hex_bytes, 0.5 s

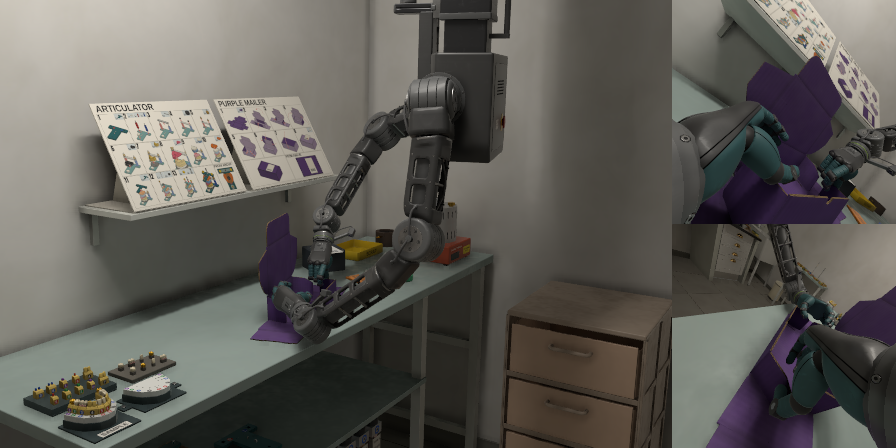R -37 627 2137, -1 99 -10, -21 -10 -97, 23, tips 17 20 106, 17 72 107, 6 43 74, -10 40 66. L -105 587 1964, 21 11 97, 92 32 -24, 43, tips 17 -18 124, 21 -76 125, 4 -75 125, -13 -76 122. Base. Camera 671, 0 20 98, 100 0 0

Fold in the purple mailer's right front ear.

7F48747EC71E7EC8A7C1E80080080080080080080080080080080080080080080080080080084280B7F3802800800800800800800800800800800800800
